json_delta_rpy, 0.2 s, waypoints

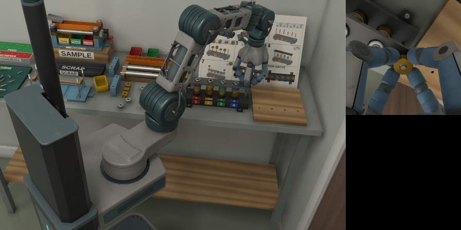R 642 0 119, 0 0 -100, 48 -88 0, 22, tips 0 -21 157, 20 0 157, 0 20 157, -21 0 156. Base. Camera -379 -703 963, 51 56 -65, 76 -65 3

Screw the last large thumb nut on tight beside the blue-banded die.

{"arm": {"position": {"x": -0.6, "y": -0.5, "z": 1.2}, "rotation": {"roll": 0.0, "pitch": 0.1, "yaw": -53.2}, "grip": 0.05, "thumb": {"thumb_x": 0.0, "thumb_y": 9.9, "thumb_z": -4.5}, "index": {"index_x": -17.9, "index_y": 0.0, "index_z": -9.1}, "middle": {"middle_x": 0.0, "middle_y": -19.7, "middle_z": -9.9}, "ring": {"ring_x": 17.2, "ring_y": 0.0, "ring_z": -9.0}}, "base": {"forward": -0.1, "left": 0.0, "turn_left": 0.0}}
